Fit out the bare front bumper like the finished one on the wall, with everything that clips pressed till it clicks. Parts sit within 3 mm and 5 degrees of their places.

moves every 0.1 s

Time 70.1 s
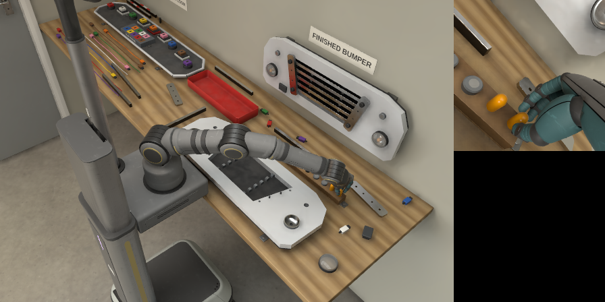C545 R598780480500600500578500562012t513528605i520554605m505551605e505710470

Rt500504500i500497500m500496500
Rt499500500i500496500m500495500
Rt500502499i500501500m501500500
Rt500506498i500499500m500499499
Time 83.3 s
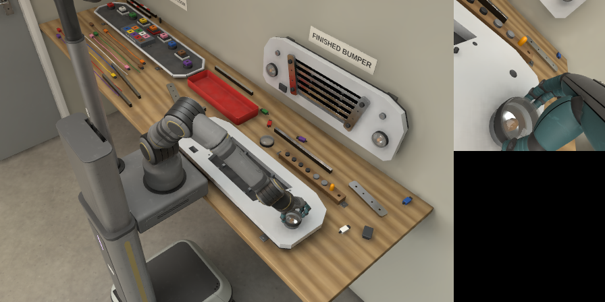C545 R550771446500600499592500540053t513506604i520572606m505572605e471677458

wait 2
R501500501
R501502501
R501504500
R500506500
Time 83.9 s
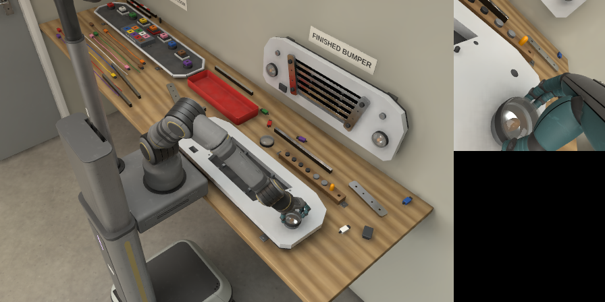C545 R551772446500600500592500540053t513506604i520572606m505572605e471677458

R500506500
R500506500
R500506501
R501506500
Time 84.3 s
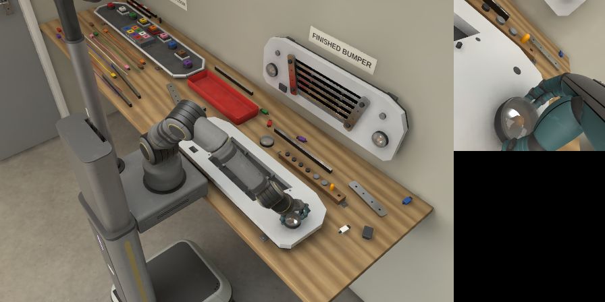C545 R550774446500600500592500540053t513506604i520572606m505572605e471678456

R501506501
R501504500
hold
hold
Rt500513499i499494499m501494499
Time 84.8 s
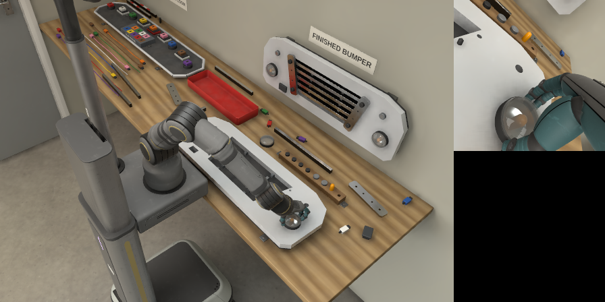C545 R551775446500600500592500540053t513506604i520573605m505572605e472679456

R500500501t500505500i500498500m500498500
Rt500499500i500501500m500501500
R500498501t500499500i500501500m500501500
R500489501t500498500i500502500m500502500
R502481501t500498500i500502500m500502500
R511479505t500495500i500505500m500505500
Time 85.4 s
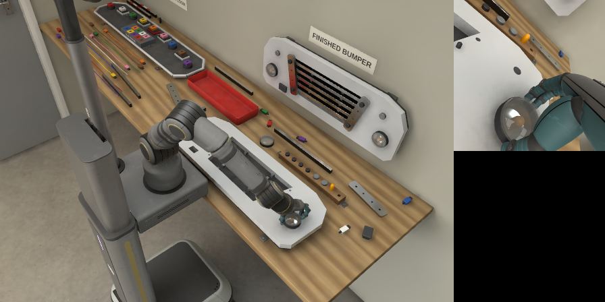C545 R551773446500600500592500540058t513504604i520575605m505574605e471678457

R521484509
R527491512i500502500
R527498511
R519502508t499500500
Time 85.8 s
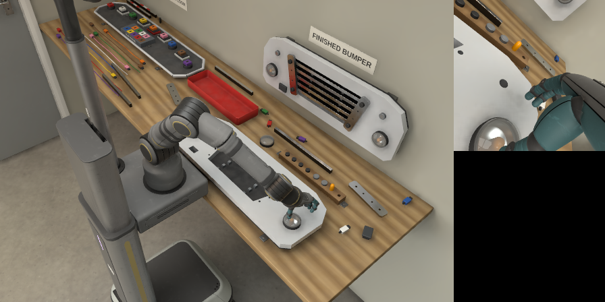C545 R558769449500600500592500540066t513500604i520578605m505578605e474678459

R511506505
R505507502
R502508502
R501508501
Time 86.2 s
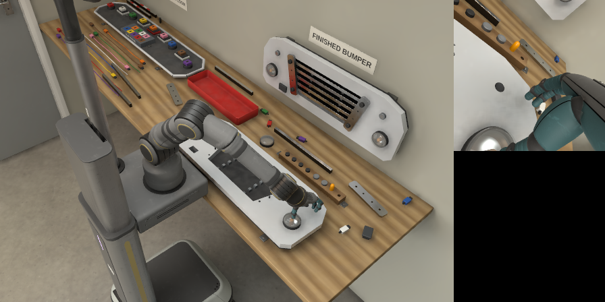C545 R560770450500600499592501540067t512499604i520578605m505578605e477680459

R500510500
R500512500
R500514500t501503501
Rt501504501
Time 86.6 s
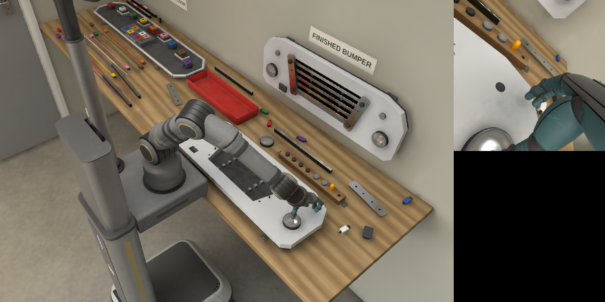C545 R561771450499600499592502540068t512497604i520578605m505578605e478680459

hold
Rt501506501
hold
Rt502507501
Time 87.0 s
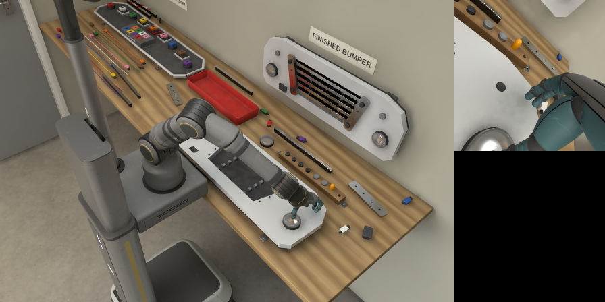C545 R561771450497600498592503540068t512497604i520578605m505578605e478680460

R499513499
R500506499t502507501
R502495499502501497500t502508501
R517489498502509496500t501509500i500494500m500494500
R540487498502522494500t500513500i500489500m500489500
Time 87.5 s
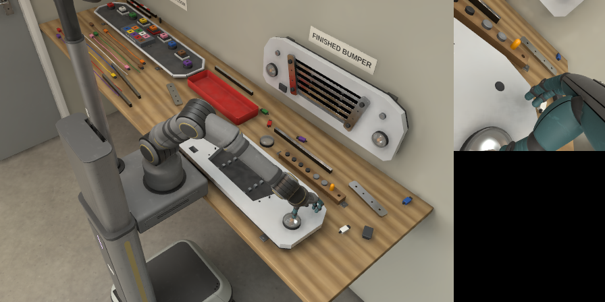C545 R562770450498600499593502538062t513503605i520577605m505578605e478680460

R562490496501534494500t499505500i500496500m500496500
R576496496500541494500t501523497i499488499m500488498
R581499495500544494500t500503500i500497500m500497500
R581499496499543493500t501514498i499491499m500492499
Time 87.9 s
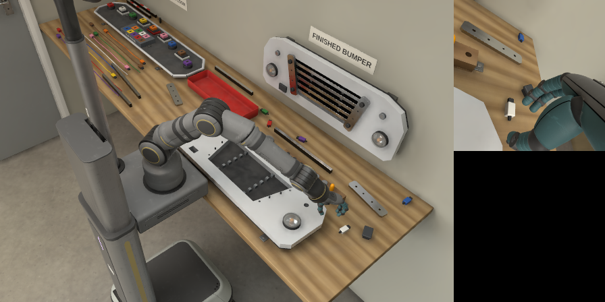C545 R583768448503600500600497497034t514519604i520566605m505566604e490686469

R571497498498538493500t499492501i500501500m500501501
R557495501498529494500
R538495504498519495500t499492501
R521497503
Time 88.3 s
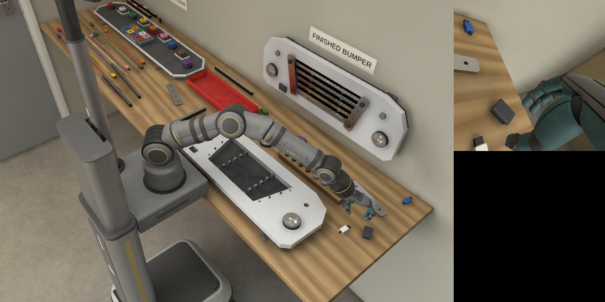C545 R603768447508600497592492462041t513513605i520566605m505567605e504702483

R509499502499505498500i500501500
hold
hold
hold
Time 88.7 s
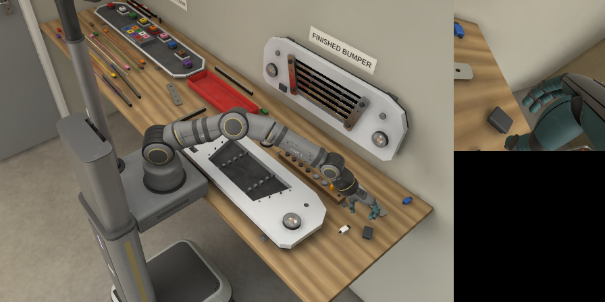C545 R605767447509599496590490458042t512512605i520567605m505567605e505705484

hold
B503494500
B508486500
B509483500
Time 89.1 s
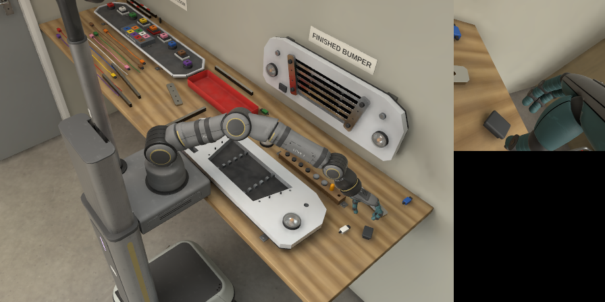C545 R609767446510599496590490458042t512512605i520567605m505567605e508705483

hold
hold
hold
hold
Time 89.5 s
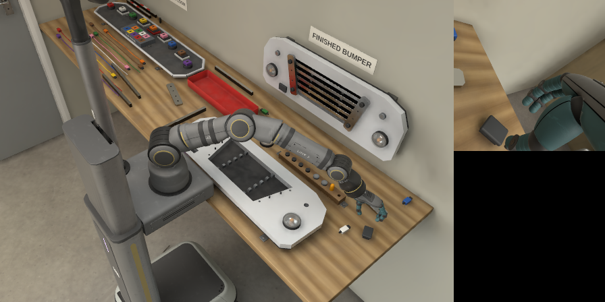C545 R610767445509599496590490458042t512512605i520567605m505567605e510705482

hold
hold
hold
R503511498
R506524496
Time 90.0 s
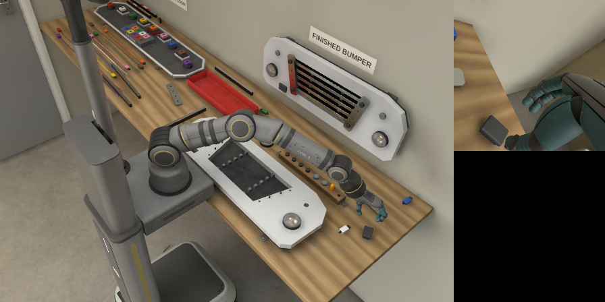C545 R611768445509599496590490458042t512512605i520567605m505567605e510705482

R509539494
R510547493
R507545495
R504537497
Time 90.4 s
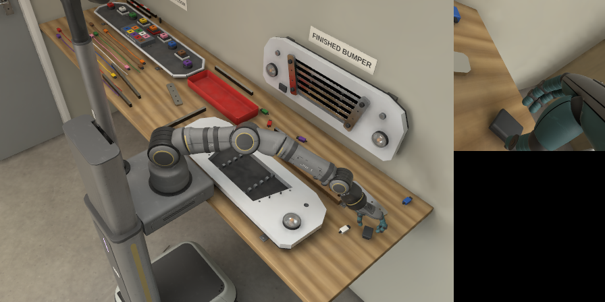C545 R614782443509600496590490458042t512512605i520567605m505567605e513717478

R501523499
hold
hold
hold
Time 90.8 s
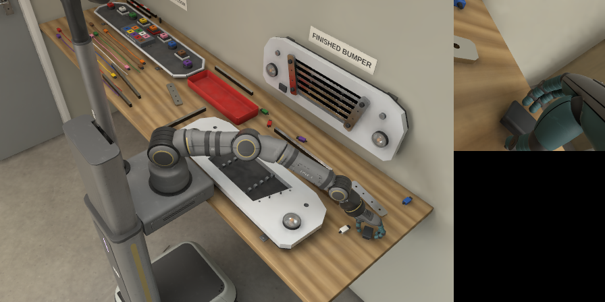C545 R614787442509599496590490458042t512512605i520567605m505567605e514721478

hold
Rt500505500i500495500m500495500
hold
Rt500505500
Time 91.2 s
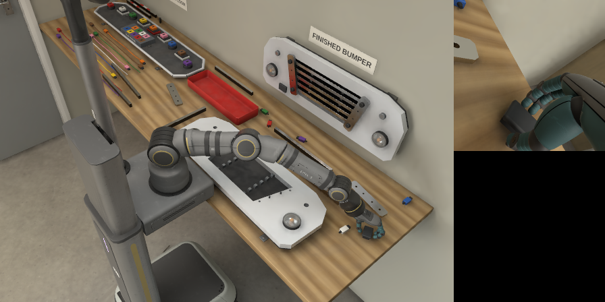C545 R614788442509599496590490458035t513515605i520563605m505563605e514721478

Rt500505500i500496500m500495500
Rt500505500i500496500m500495500
Ri500496500m500495500
Rt500505500i500496500m500495500
Rt500502500i501500500m500499500
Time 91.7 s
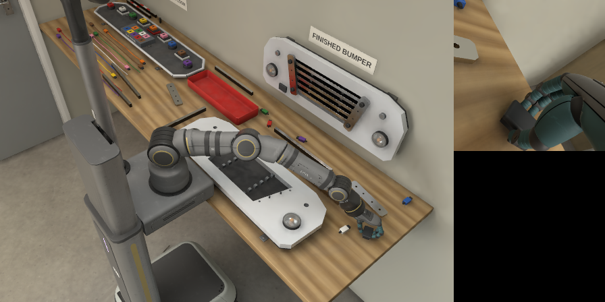C545 R614787442509599496590490458028t513519605i520559605m505559606e514721478

Rt500507499i500498500m500498499
Rt501512497i499496499m500495498
Rt501515496i499494499m500493498
hold
R500494500t501514496i499492498m500491497
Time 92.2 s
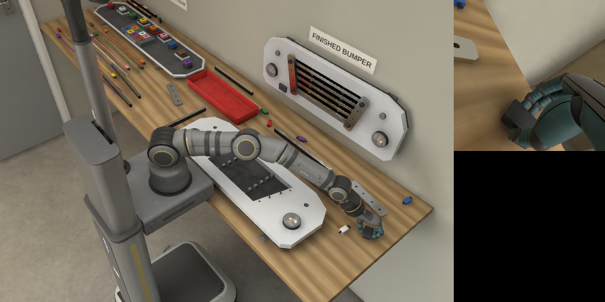C545 R614788442509599496590490458025t513521605i520559605m505559606e514721478

R500484500
R499468501
R498451501500499500500
R487444500500494500500
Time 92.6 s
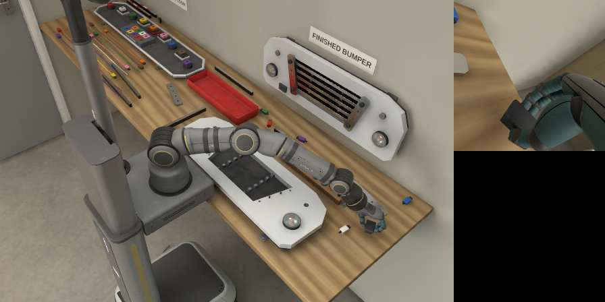C545 R614777442510599496590490459025t513520604i520558605m505558605e513715478

R467450499500485500500
R447464500500476500500
R431479503500469501500
R422490506500463501500
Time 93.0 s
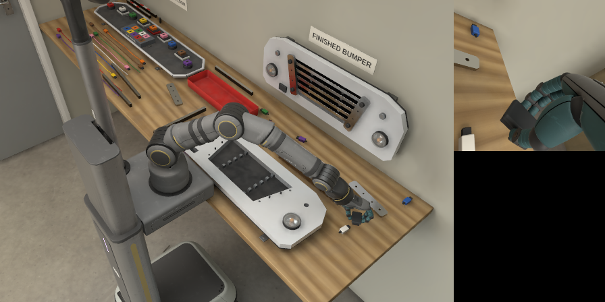C545 R597766442510600499598490482025t513520604i520558605m505558605e502692472

R418494507499460500500
R417495507499459499500
R417495506500459499500
R419497505500461499500
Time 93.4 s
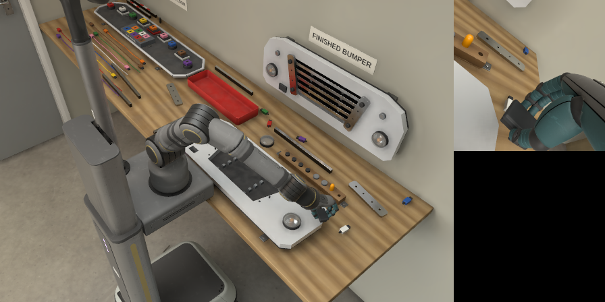C545 R569765444510600502596490527025t513520604i520558605m505558605e480680455

R424499504501463500500
R434500503501468500500e469490494
R449500502501475501500
R465500501501483501500
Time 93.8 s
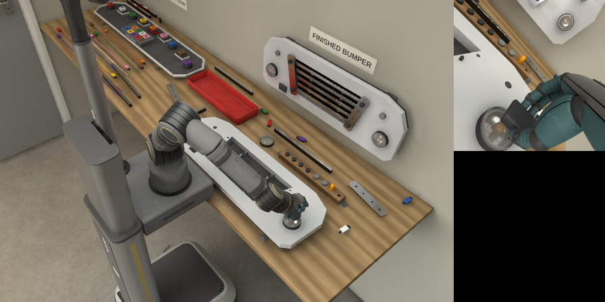C545 R549765445509599505581490558025t513520604i520558605m505558605e468676452

R480500500501490501500
hold
hold
hold
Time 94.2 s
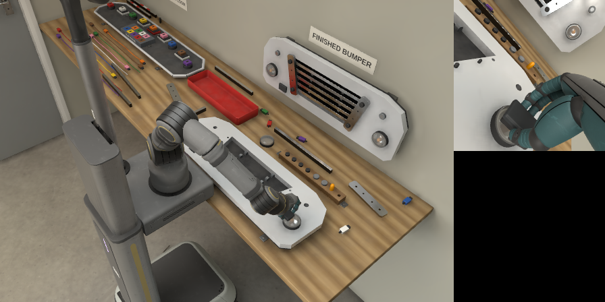C545 R545765445508600506577490562025t513520604i520558605m505558605e466675452

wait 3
R501500501
hold
hold
B500502500
B498508500
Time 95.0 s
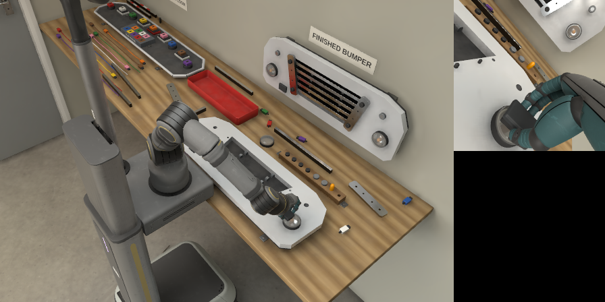C545 R545765445508600506578490562025t513520604i520558605m505558605e466675452

B496519500
B493531500
B491542500
B489551500
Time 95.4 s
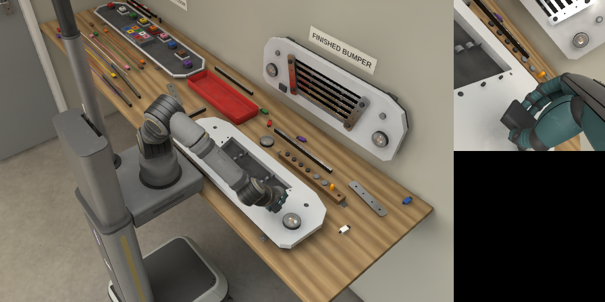C545 R534765455508600506578490562025t513520604i520558605m505558605e457675459

B488558501
R500500501 B486562501
B486565500
B486566500
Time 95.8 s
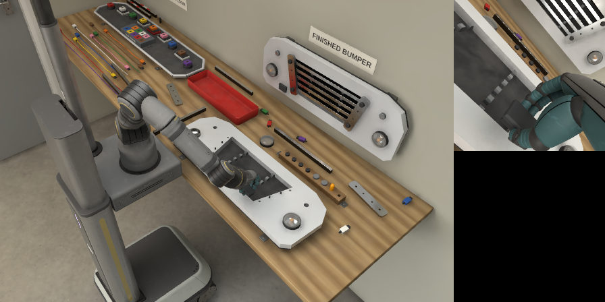C545 R513765472508599506577490562025t513520604i520558605m505558605e437676476

B486564500
B487560500
B488554500
B490547500
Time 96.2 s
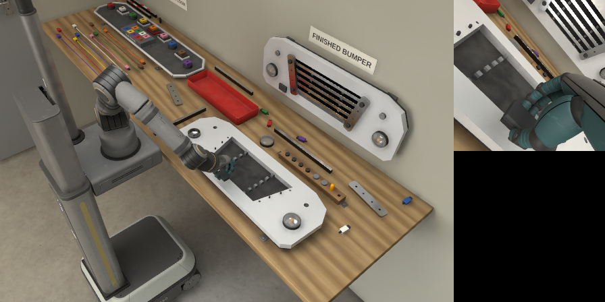C545 R493765489508600506577490562025t513520604i520558605m505558605e417676493

B492537500
B494526500
B497515500
hold
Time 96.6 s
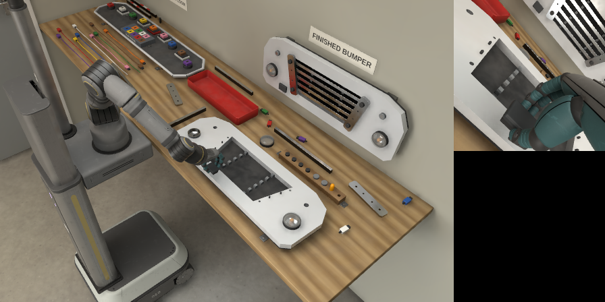C545 R485765495508599506577490562025t513520604i520558605m505558605e407676501

hold
hold
Ri500494499
hold
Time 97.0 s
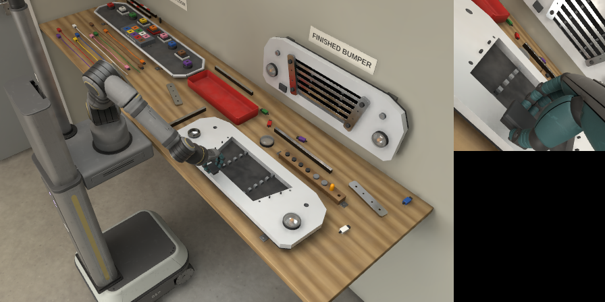C545 R486765495508600506577490562025t513520604i520558605m505558605e407676501

hold
hold
B500503500
B501512500
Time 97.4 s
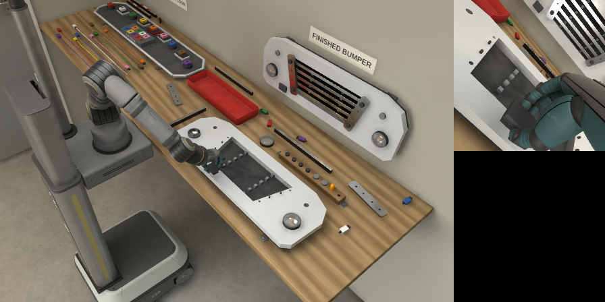C545 R486765495508600506577490562025t513520604i520558605m506558605e407676501

B502527500
B503541501
B504552501
B505558501
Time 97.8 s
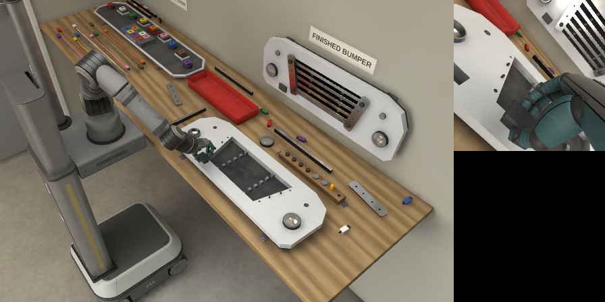C545 R475765511508600506577490563025t513520604i520558605m506558605e398675514

B505560500
B505558500
B504551500
B503541501
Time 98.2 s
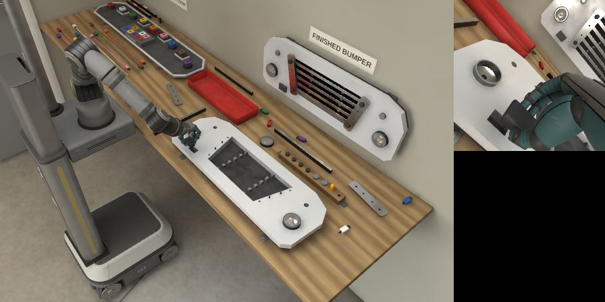C545 R462765531508600506577490563025t513520604i520558605m506558605e385676535

B502527501
B501512500
hold
hold
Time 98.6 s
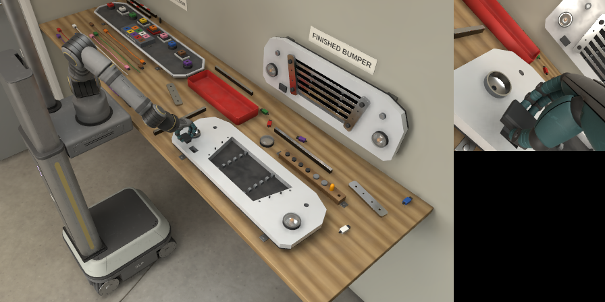C545 R460765534508600506577490563025t513520604i520558605m506558605e381676541

hold
hold
hold
hold
R504508498499500501500
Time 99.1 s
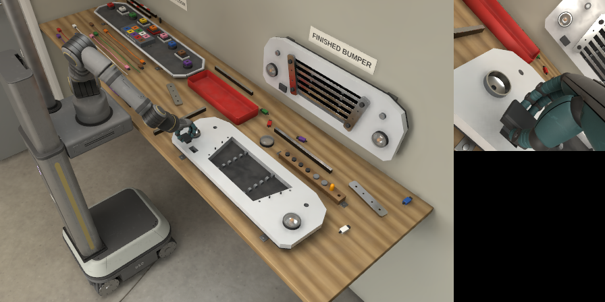C545 R460765534508600506577490563025t513520604i520558605m506558605e381676540

R506516496
R509522494498501502500
R508521494498501502500
R506515496
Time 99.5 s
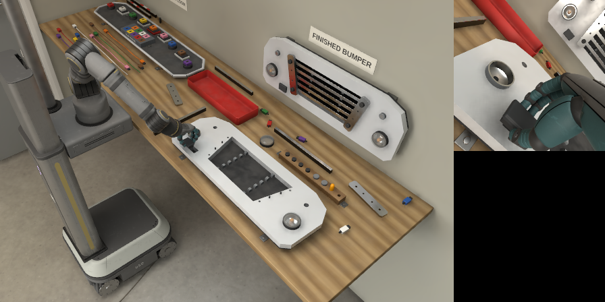C545 R462771533506600505578492562025t513520604i520558605m506558605e384679537

hold
hold
hold
hold
R502500501
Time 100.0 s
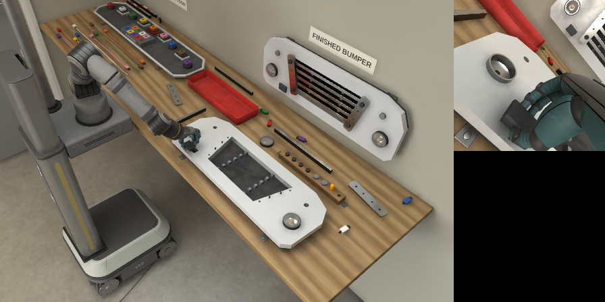C545 R463773532505600504578493562025t513520604i520558605m506558605e385680536

R504501501499500501500
R506501501
R506502501
R507502501499500501500
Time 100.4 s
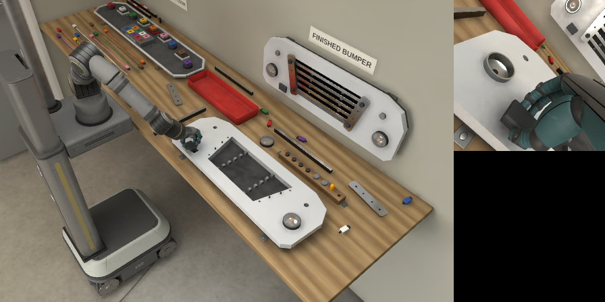C545 R464773532505600503578494562025t513520604i520558605m506558605e386680536

R507502501
R506502501499500501500
R505502501
R503503501
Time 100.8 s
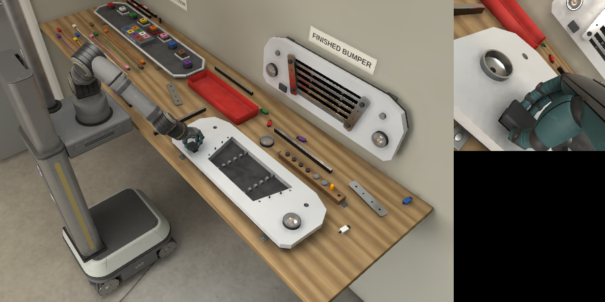C545 R466774532504600502578496562025t513520604i520558605m506558605e388681536

R501504501
R500504501
R500505501
R501505501
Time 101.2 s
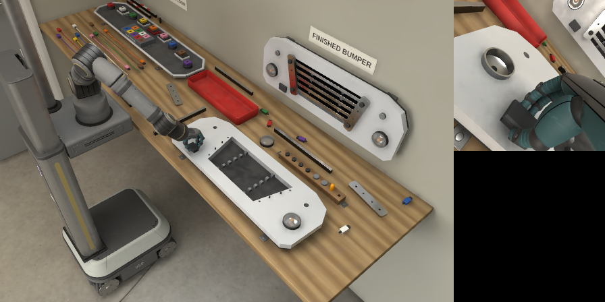C545 R466776532504600502578496562025t513520604i520558605m506558605e389682536

R501506500
R500505500
hold
hold
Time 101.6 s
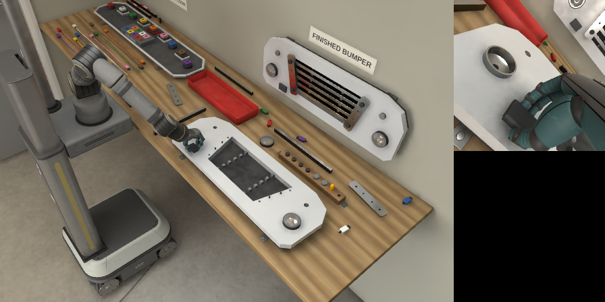C545 R466777532504600502578496562025t513521604i520559605m506558605e389683535

hold
R500501500t503526491i498487496m499486494
R500500500m499486495
R501499500t501509498i500496499m500495499
Rt500499500i500501500m500501500
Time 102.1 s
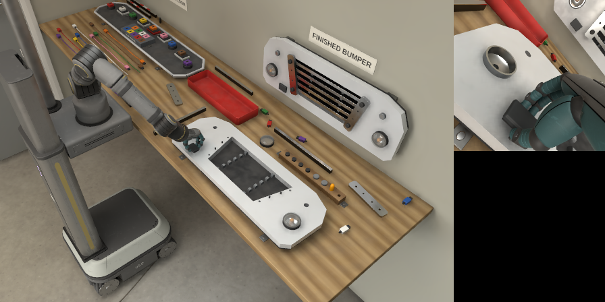C545 R466777532503600502578496562025t513521604i520558605m505558605e389683535

Rt500498500i500502500m500502500
R500498501t500498500i500503500m500502500
R500494501t500498500i500503500m500502500
R501489502t500497500i500504500m500503500
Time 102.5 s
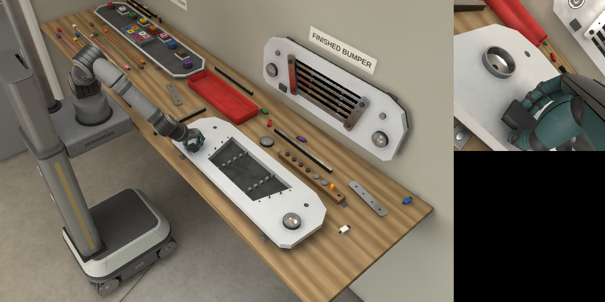C545 R466776532504600502578496562030t513518604i520561605m505561605e389682536

R506489505i500502500m500503500
R512492510
R515496512
R515499512t500499500
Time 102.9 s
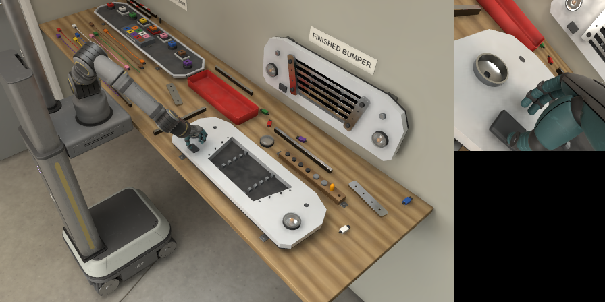C545 R469773534503600502578496562035t513516604i520563605m505563605e390681537

R511502509
R507505506
R503506502
R501507501
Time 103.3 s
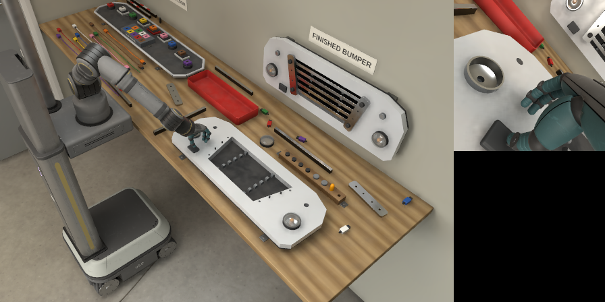C545 R472774537503600502578496562036t513515604i520563605m505563605e392682537

R500508501
R501511501
R501513501500500500500
R501515501
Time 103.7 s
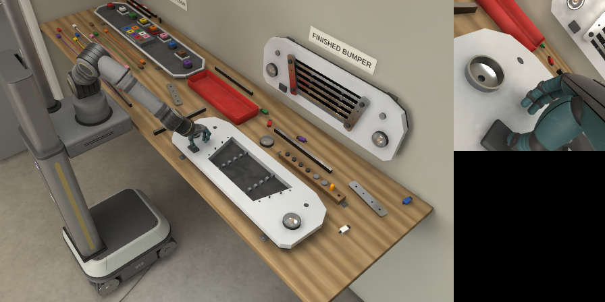C545 R472774536503600501578497562036t513515604i520563605m505563605e392683538

hold
hold
hold
R501503501t500500502
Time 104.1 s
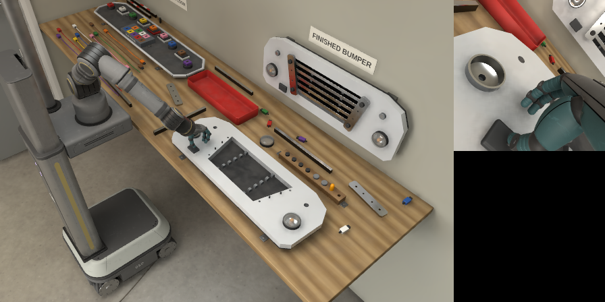C545 R472775537502600500578498562036t512515603i520563605m505563605e393683538

R501492504i500498500m500497499
R504482519t500503501i500495500m500494500
R508476538t501506500m500495500
R511479559t500506499i500495500m500496500
